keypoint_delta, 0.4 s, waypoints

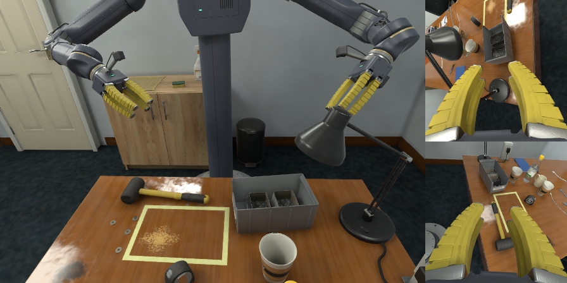R -233 308 693, 74 50 -44, -44 -12 -89, 46. L 326 316 623, -64 67 -39, -3 48 88, 46. Camera 585, -3 54 84, 100 6 0

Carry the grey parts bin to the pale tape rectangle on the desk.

R582509454473534509489526513 L462514486550528489504519515
